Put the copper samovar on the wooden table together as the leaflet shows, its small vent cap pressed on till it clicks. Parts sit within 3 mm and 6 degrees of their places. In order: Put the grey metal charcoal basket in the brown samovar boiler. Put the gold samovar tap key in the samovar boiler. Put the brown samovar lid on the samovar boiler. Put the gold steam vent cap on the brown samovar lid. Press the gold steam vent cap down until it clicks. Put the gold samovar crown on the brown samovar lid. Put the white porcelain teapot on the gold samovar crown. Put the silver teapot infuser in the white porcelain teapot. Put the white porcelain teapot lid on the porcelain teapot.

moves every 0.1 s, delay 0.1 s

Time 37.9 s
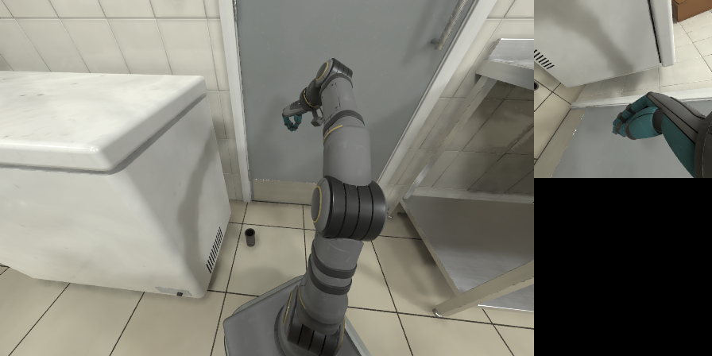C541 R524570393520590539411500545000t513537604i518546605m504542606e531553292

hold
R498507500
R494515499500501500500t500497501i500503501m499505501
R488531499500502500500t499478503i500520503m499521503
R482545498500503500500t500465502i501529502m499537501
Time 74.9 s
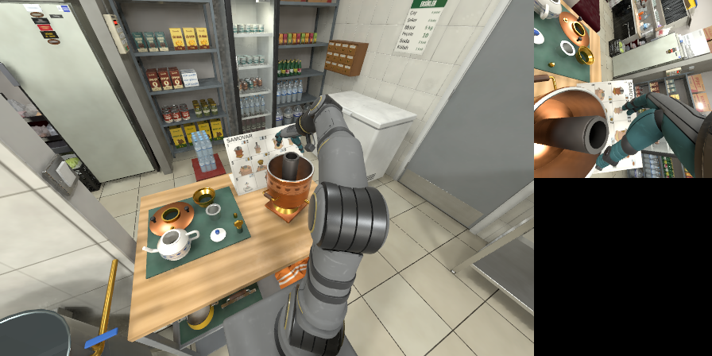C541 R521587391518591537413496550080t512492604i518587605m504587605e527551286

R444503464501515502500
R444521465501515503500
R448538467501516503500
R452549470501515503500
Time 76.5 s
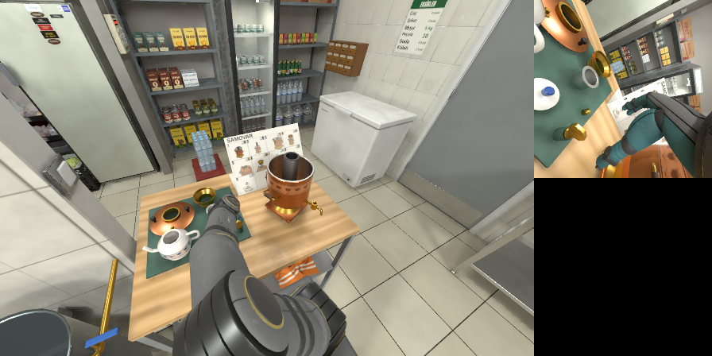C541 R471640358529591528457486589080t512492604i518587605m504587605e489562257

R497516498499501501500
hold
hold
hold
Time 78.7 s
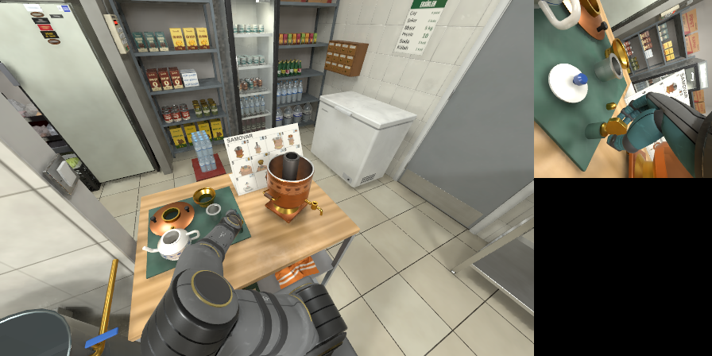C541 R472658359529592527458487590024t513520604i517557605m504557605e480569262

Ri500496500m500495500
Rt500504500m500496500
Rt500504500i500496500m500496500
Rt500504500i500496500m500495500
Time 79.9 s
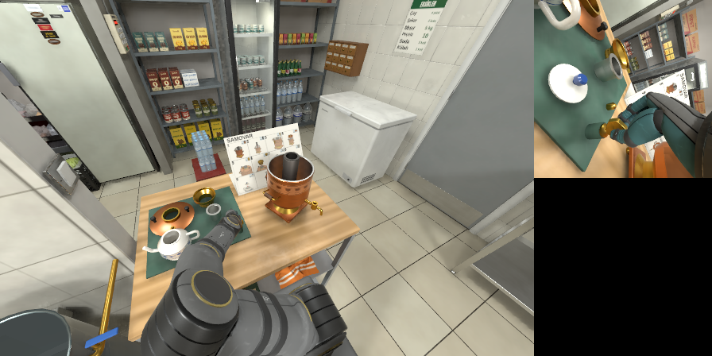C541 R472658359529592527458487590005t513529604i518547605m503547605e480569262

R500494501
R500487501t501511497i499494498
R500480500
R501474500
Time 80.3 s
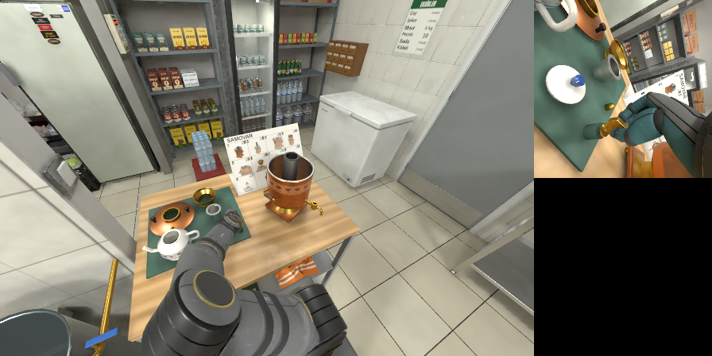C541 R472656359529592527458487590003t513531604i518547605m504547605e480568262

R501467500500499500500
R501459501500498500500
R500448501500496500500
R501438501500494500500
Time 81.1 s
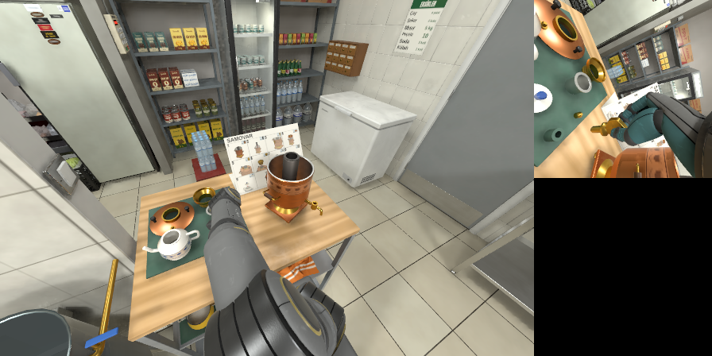C541 R473625358526592530451486586003t513531605i517547605m504547605e501556256

R550449496499492500500
R559457495499492500500
R566465495500492500500
R570472496500493500500
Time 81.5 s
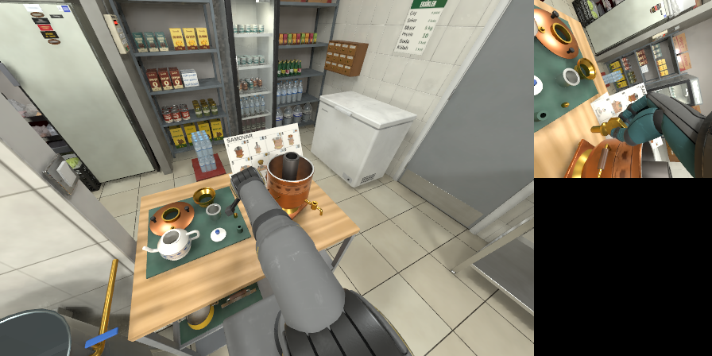C541 R490608357523592532443486581003t513531605i517547605m504547605e521553250

R573479499500493500500
R574486502500493500500
R574495508500492500500
R573503512500492500500
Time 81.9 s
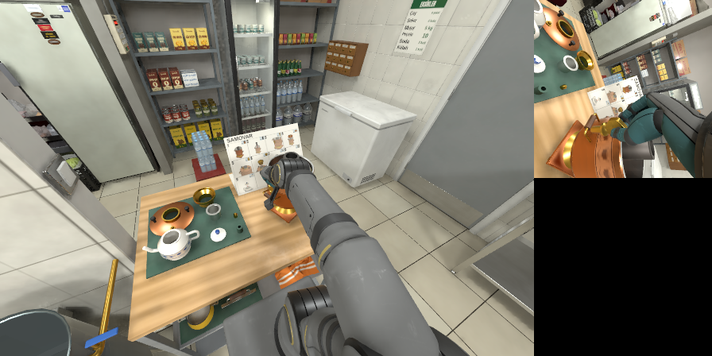C541 R512602357520592534437486576003t513531605i517547605m504547605e532555246

R572513518500493499500e523497519
R569521522500493499500
R566527524500493499500
R561530524500494499500
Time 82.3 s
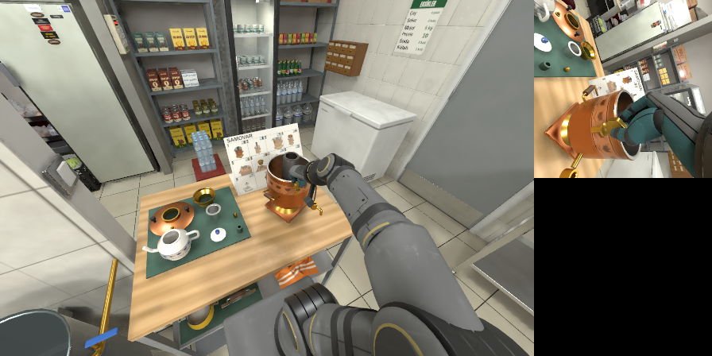C541 R533607363517592535430486571003t513531605i517547605m504547605e540554253

R553529522500495499500
R543528518501496499500
R530524513
R519522508
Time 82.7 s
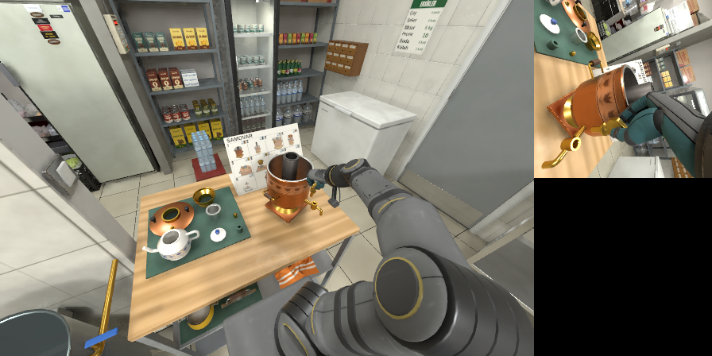C541 R547616369515592536427486567003t513531605i517547605m504547605e544553264

R510518504
R504514502
R501509501
R500505501499500500500
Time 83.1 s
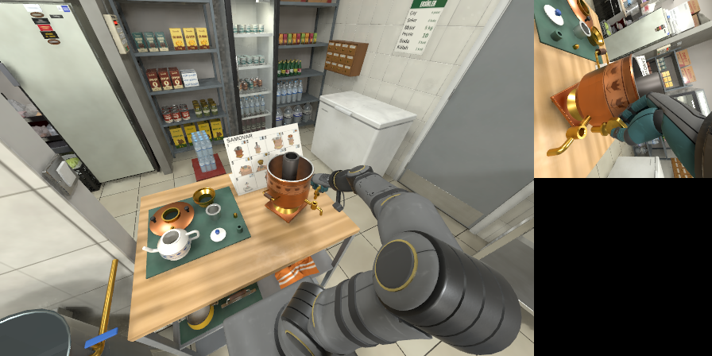C541 R549621370516592537427486566003t513531605i517547605m504547605e545553267

hold
hold
hold
hold
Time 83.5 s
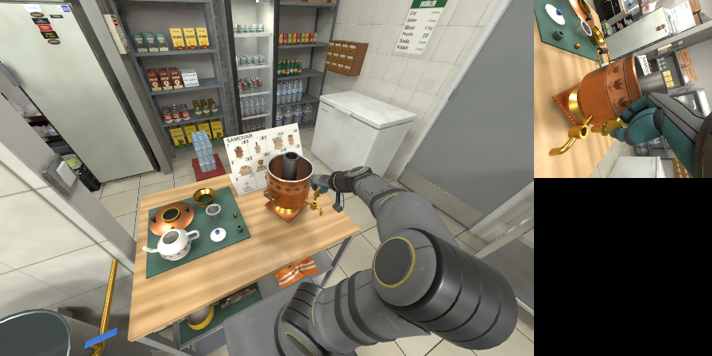C541 R549622370516592536427487567003t513531605i517547605m504547605e545553267

R500502501499499499500
R499504502497498498500
R499507503495496496500
R499508503493496495500
R499509503494496495500e486496518
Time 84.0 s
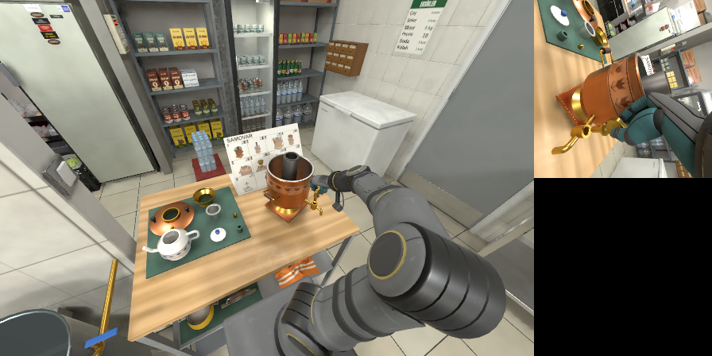C541 R549623370517593533424491565003t513531605i517547605m504547605e543552270

R499509502
R500511502
R500514501
R500517501
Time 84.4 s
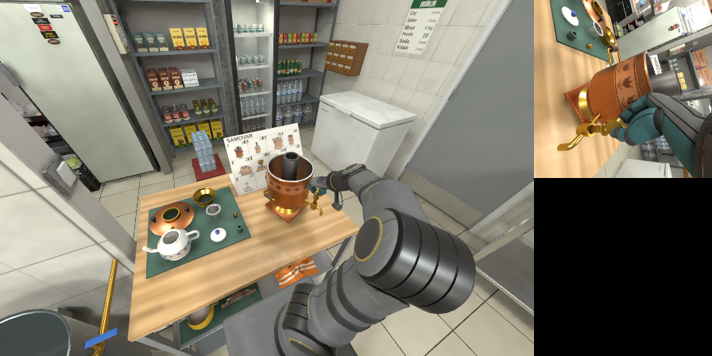C541 R549627371519593530423496563003t513531605i517547605m504547605e541552274

R500519501
R499518501
R500514501
hold
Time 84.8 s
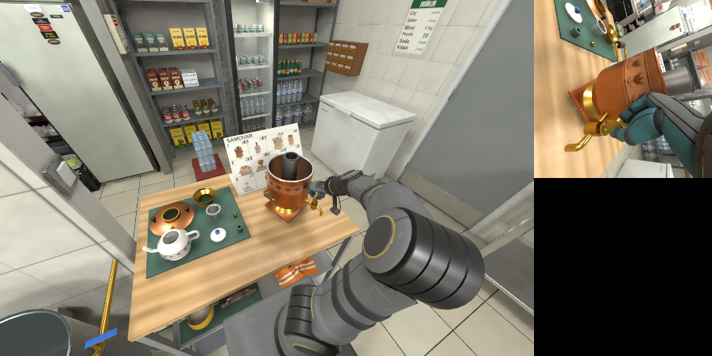C541 R549632371519593530423496563003t513531605i517547605m504547605e545553275

hold
hold
hold
R500501501t501508497i500495498m500497499
Rt500503499i500498499m500499499
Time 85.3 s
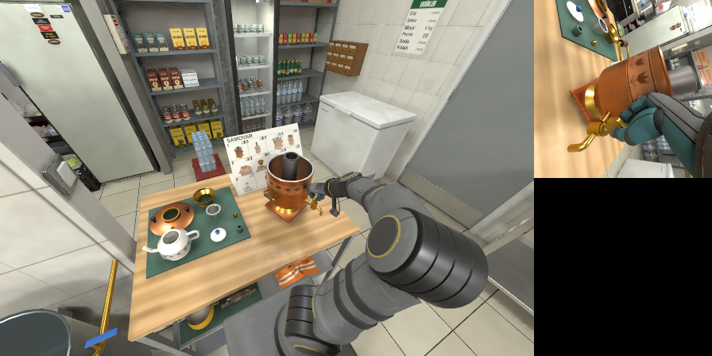C541 R549633371519593530423496563003t513531605i517547605m504547605e546553275

Rt500499500i500501500m500501500
Rt500499500i500502500m500502500
Rt500498500i500502500m500502500
Rt500498500i500502500m500503500
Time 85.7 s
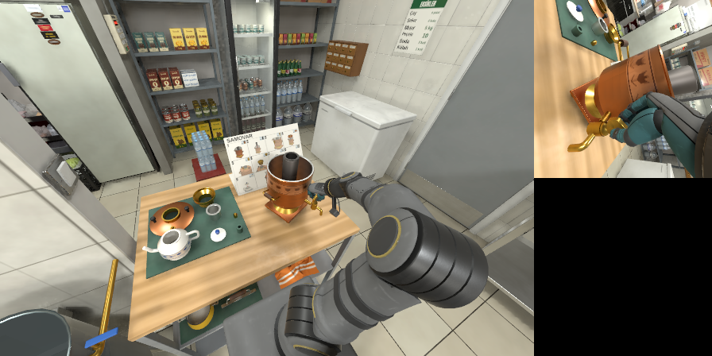C541 R549633371519593530423496563007t513529605i517549605m504548605e546553275

Rt500495500i500505500m500506500
hold
hold
hold
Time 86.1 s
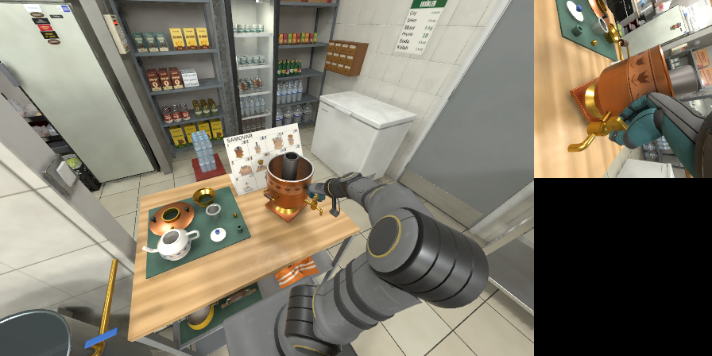C541 R549633371519593530423496563016t513525605i517553605m504553605e546553275

R499499501t499499500m500502500
R499494501
R499487500m499503501
R500477498e477493496
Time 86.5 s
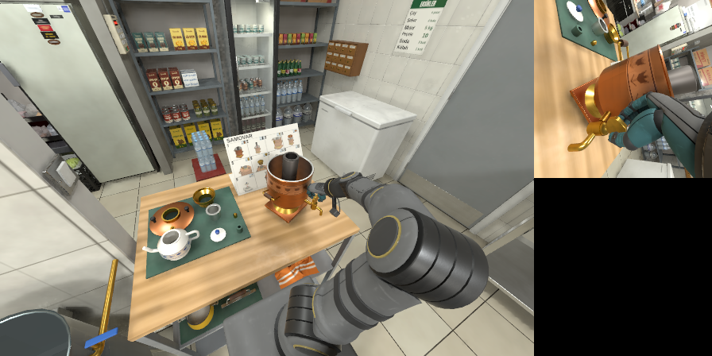C541 R549632371519593530423496563017t513524605i517554605m504553605e545553275

R501472496m499503501
R502476493
R503484490m500500499
hold
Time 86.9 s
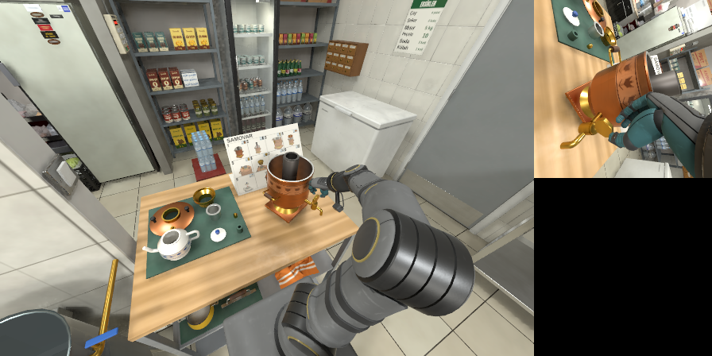C541 R550625369520593530423496563019t512524605i517554605m503556606e540551272

Rm501499500
hold
R500499500
hold
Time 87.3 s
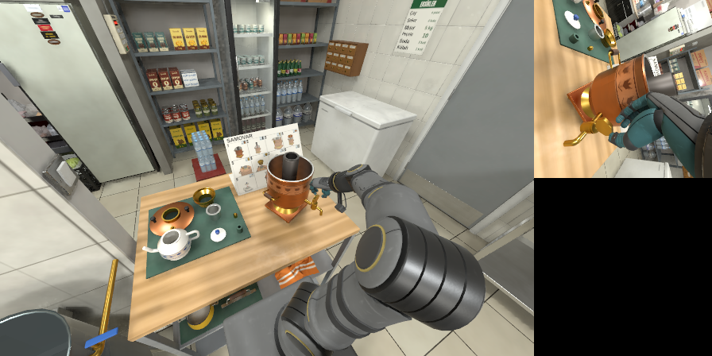C541 R550624367519593530423496563018t512524605i517554605m504555606e540551270

hold
hold
R498495498499500500500t500498500i500503500m500502500
R496487495499501501500t500492500i500509500m500508500
R492473489498503503500t500487500i500514500m500513500
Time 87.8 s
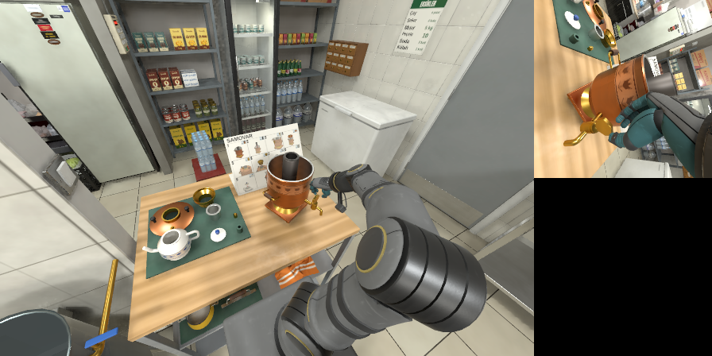C541 R550624367519593530423496563019t512523605i517555605m504555606e540551270

R488460483497505504500t500483500i500517500m500515500
R483447478497506506500t500482500i500517500m500517500
R479440474496507506500t500481500i500517500m500518500
R473438473495508507500t501482498i500517498m500519499
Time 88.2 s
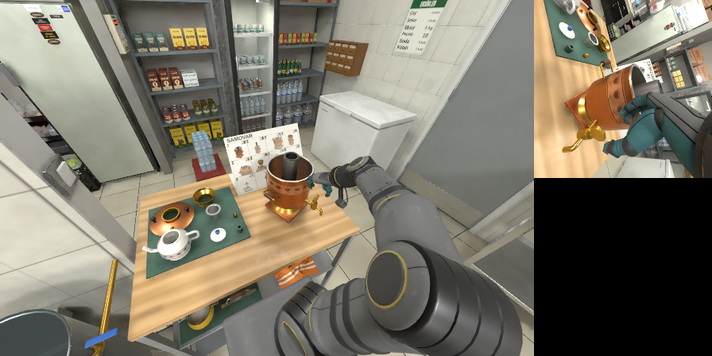C541 R547614363517595527425495566054t512506605i517573605m504572606e541552261

R466440474494509508500t501485496i500514496m500516497
R454449479494510509500
R444460485494511510500
R434477493494511510500
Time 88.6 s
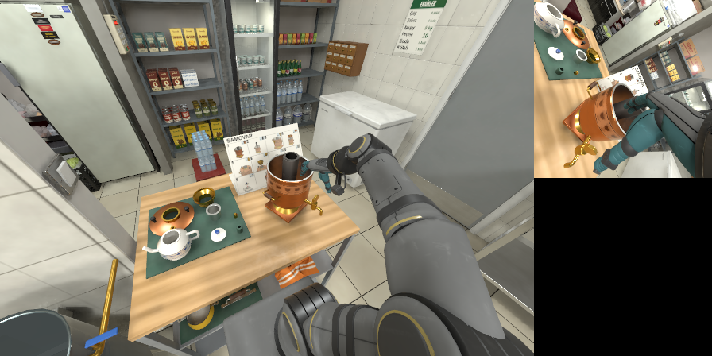C541 R535593354511597520433492574080t513487602i517592602m504593603e538555249

R429492500494510510500
R428507506495509510500
R428517510495508509500
R430523513496508509500
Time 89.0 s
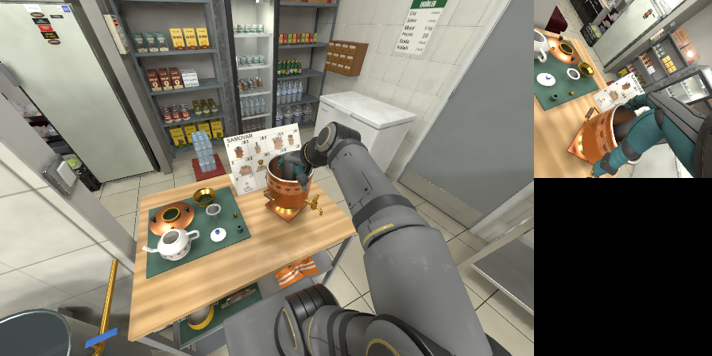C541 R514591353503599513443491581080t513485601i517593602m504594603e534554250

R430526514496508508500
R430527515496508508500
R430527515496508508500
R431527515496507508500
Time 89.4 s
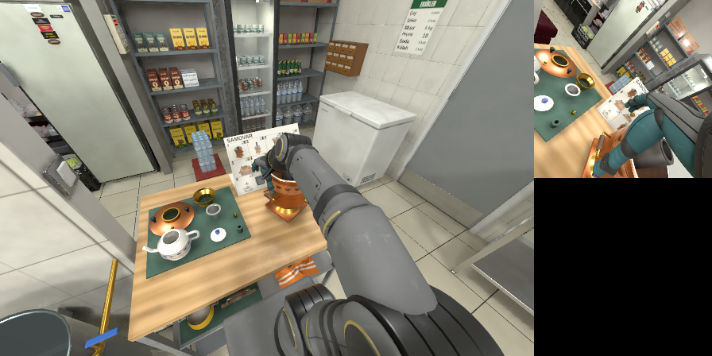C541 R492598357496600509451491587080t513485601i517593602m504594603e530551257

R431527515496507508500
R431528515496507508500
R430528515497507508500
R430528515497507508500
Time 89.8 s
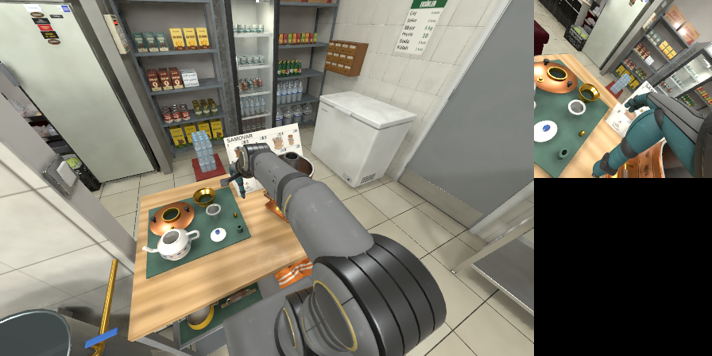C541 R471607361489599504459492591080t513485601i517593602m504594603e524550269

R430527515497507508500
R430527515497508508500
R430527515496508508500
R430527515497508508500
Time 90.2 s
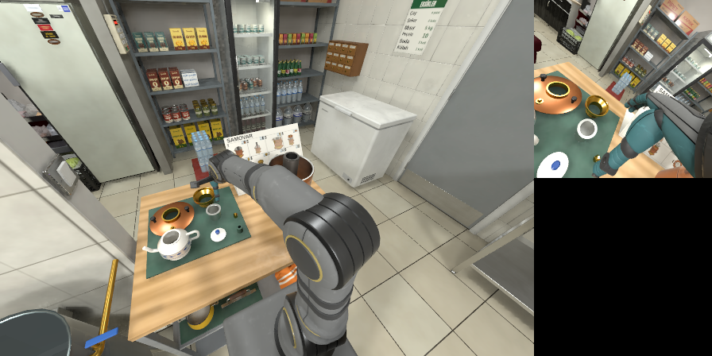C541 R450615365482598501467493594080t513485601i517593602m504594603e517551285

R431527516497507508500
R431528516497507508500
R431528516497508508500
R432529515497508508500
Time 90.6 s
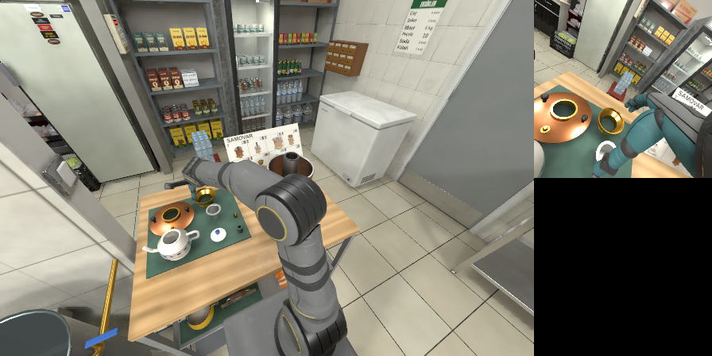C541 R428623369474597499475495597080t513485601i517593602m504594603e505559298

R433531515497508507500
R436533514497508507500
R442536513497508507500
R455539510497507507500
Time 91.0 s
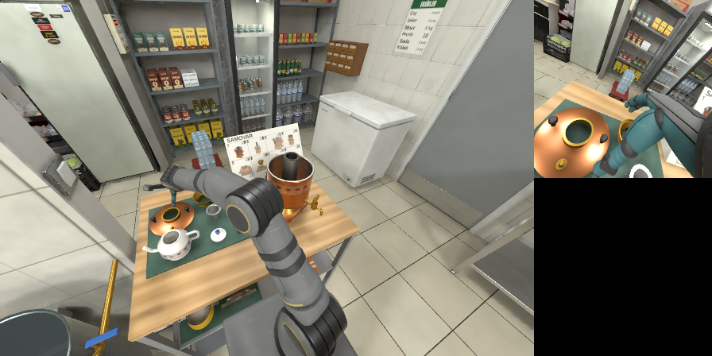C541 R407632373467594497484498599080t513485601i517593602m504594603e490572306

R469541507498506506500
R484542505499505505500
R494540503499504504500
R499533502
